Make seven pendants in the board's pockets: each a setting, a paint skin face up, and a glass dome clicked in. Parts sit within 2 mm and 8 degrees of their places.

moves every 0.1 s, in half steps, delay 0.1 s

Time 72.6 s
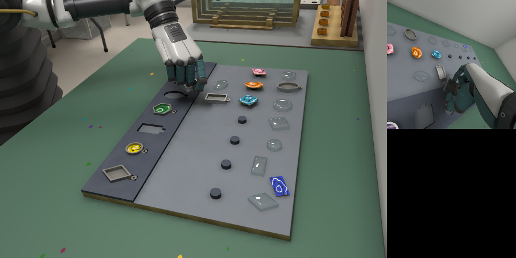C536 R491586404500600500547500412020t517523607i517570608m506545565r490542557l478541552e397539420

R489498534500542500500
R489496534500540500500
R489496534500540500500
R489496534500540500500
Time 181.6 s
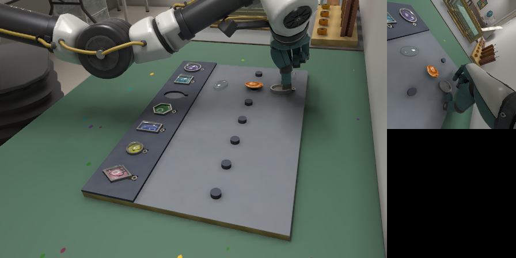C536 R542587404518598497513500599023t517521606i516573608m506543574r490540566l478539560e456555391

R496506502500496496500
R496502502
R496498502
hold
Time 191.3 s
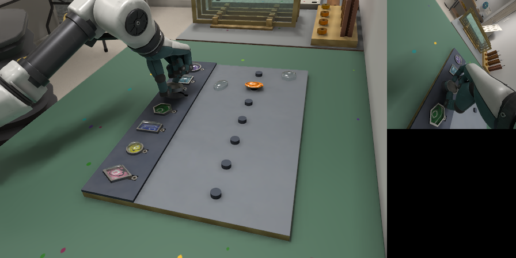C536 R482589407520598493530500595016t517526606i518568608m506544564r490542557l478541552e400566353

hold
hold
R499496503
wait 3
R500506504500502500500
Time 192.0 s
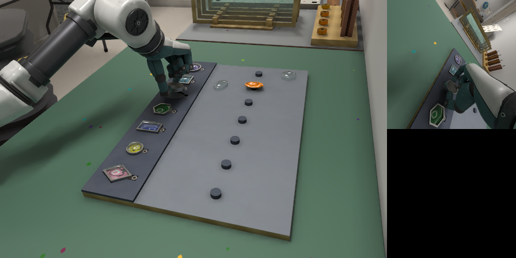C536 R482589407520598493530500595016t517526606i518568608m506544564r490542557l478541552e400566354

R500516504500504500500
R500520504500504500500
R501514502
R498506501
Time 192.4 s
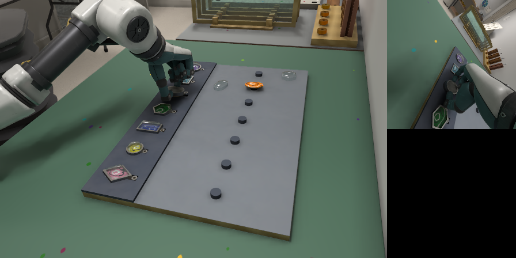C536 R483592407520598493532500595016t517526606i518568608m506544564r490542557l478541552e399569356

hold
R496502500
R493502499t500502499i500496499
Rt500501500i500499500
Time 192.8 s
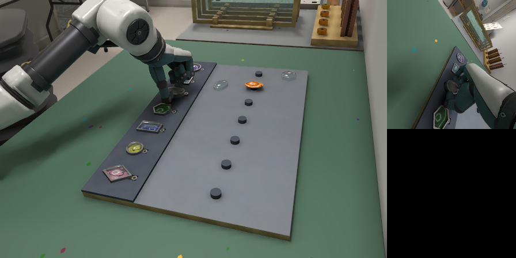C536 R483592407520598493533500595016t517526606i517568608m506544564r490542557l478541552e399569356

Rt500499500i500501500
Rt499496500i500503500
Rt499496501i500504500
Rt500497500
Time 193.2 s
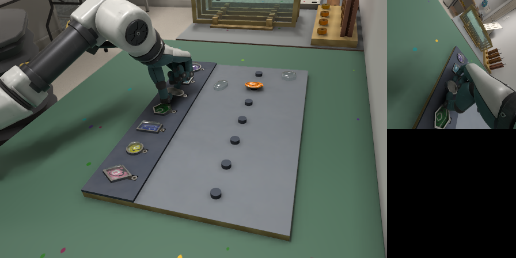C536 R482593407520598493533500595020t516523606i517570607m506544564r490542557l478541552e398569355

Rt500498500i500503501
Rt500499499
Ri500503501
Ri500503502
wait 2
R498492501
R498486501i499503502
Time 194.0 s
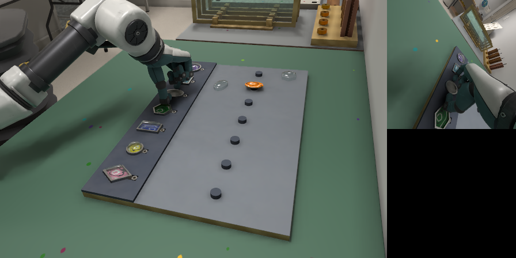C536 R482592407520598493532500595022t516521606i517572607m506544564r490542557l478541552e398568355

R501474502
R508468503t500501501i499499499m500499510r500498509l501498507
R526470503502500504500t500502500i500496498m500499509r500498508
R546478504503500505500t500502501i500496499m500500508r500499508
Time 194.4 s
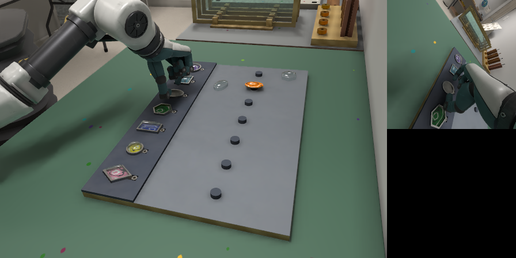C536 R483589407520598493532500595023t516521606i516574609m506544566r490542559l478541553e400567354

R571488506502498510500t500502500i500497499r500500502
R590492508503498512500i500499500r500500501l500500501
R600496510504498514500i500498499
R602496509503498512500t500499500i500500501
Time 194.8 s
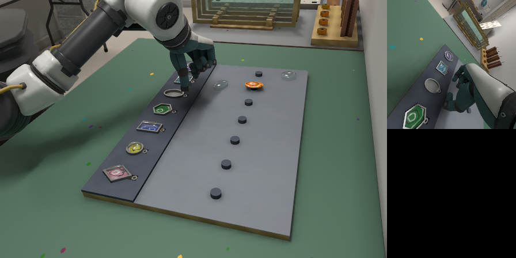C536 R495586407514599495532500595019t516524606i517570607m506544574r490540566l479539559e413567365

R596496507502498510500t501500500i500500501
R589494506502498510500i500501500
R580498506502498510500
R569500505502498508500
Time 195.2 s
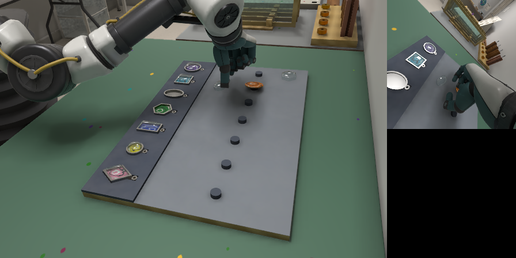C536 R517586409504600499530500595018t517524606i517570608m506544574r490540566l478539560e436554385

R548506504500500504500
R529508501
R512508501500500500500
R504502500
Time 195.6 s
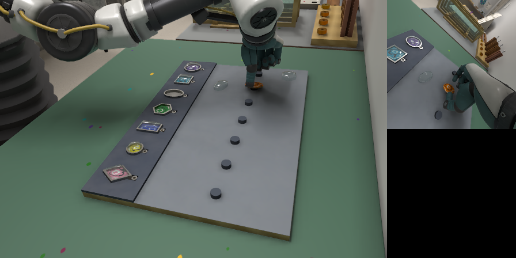C536 R526588410500600500529500596018t517524606i517570607m506544574r490540566l478539560e443545390

hold
hold
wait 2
R496496500
R494496501
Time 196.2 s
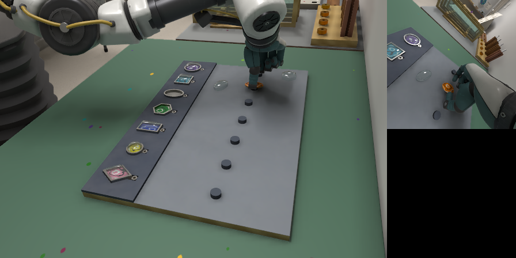C536 R527589410500600500529500596018t517524606i517570607m506544574r490540566l478539560e444543391

hold
R496496500
hold
hold
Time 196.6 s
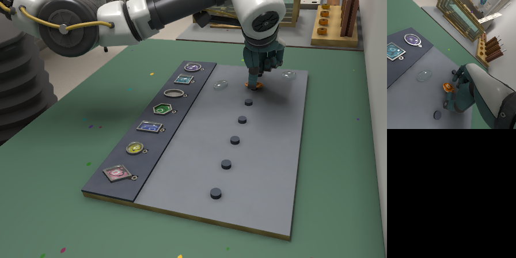C536 R527589409500600500529500596018t517524606i517570607m506544574r490540566l478539560e443544391

R495504503500498500500
R493512503500496500500
R493514503
R496510502t500505500i500495500
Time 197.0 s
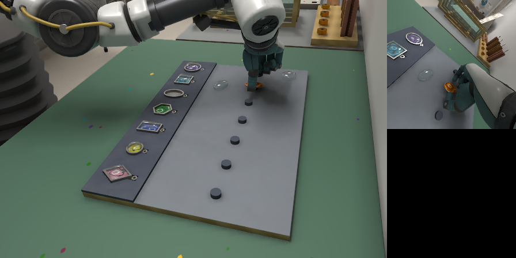C536 R526591410500600500527500596018t517524606i517570607m506544574r490540566l478539560e443544391

R496506502
R496502502
Rt500499500i500499500
Rt500500499i500499499m500500498r500500498l501500498
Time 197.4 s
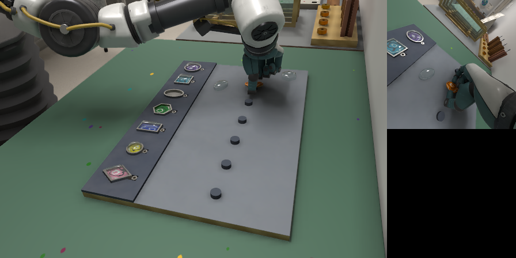C536 R526593410500600500527500596012t517528606i517566607m506544574r490540566l478539560e443544391

Rm500500497r500500497
Ri500498500m500500497l501500497
Rt500500501i500501501m500500502r500500502l500500501
Rt500501500i500499500m500500502r500500501l500500501
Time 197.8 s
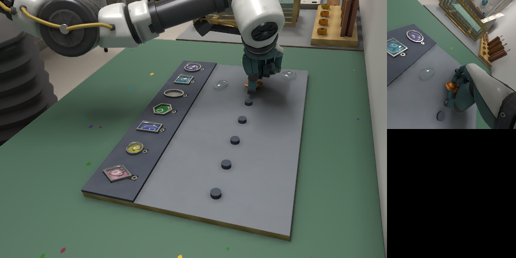C536 R526593410500600500527500596011t517528606i518565607m506544572r490540564l479539557e443544391

Rt500500501i500500501m500500503r500500502l500500502
R496492500t500502499i500497499m499500500r500500499l501500500
R496486500t500500501i500500501m500500501r500500501l500500501
R496478500
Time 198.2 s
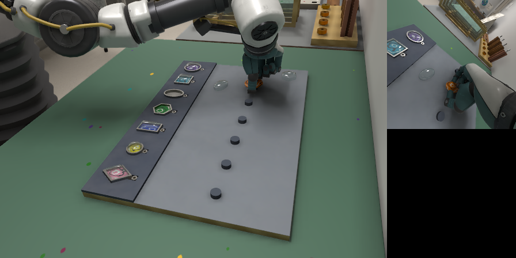C536 R526592410500600500527500596010t517529606i518564607m506544574r490540565l479539559e443544391

R492470502
R480468501
R461474497
R439484493500502500500
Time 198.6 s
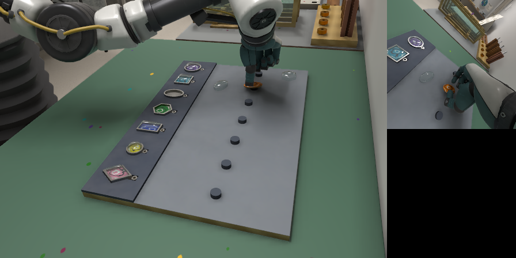C536 R524587410500600500527500596011t517529607i518565608m506544574r490540566l478539560e442546390

R420490494
R404496495500502500500
R398496495500502500500
R395498494501502502500
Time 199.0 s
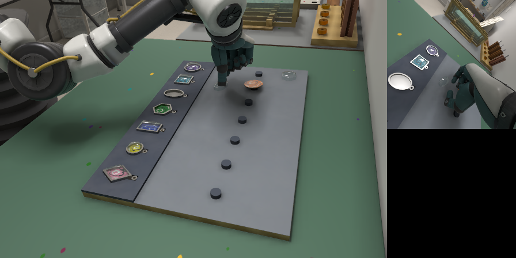C536 R508586408501600499529500596011t517529607i518565608m506544574r490540566l478539560e430559379

R397496494501502502500
R404498493501502502500
R420500494501502502500
R439504498501502502500
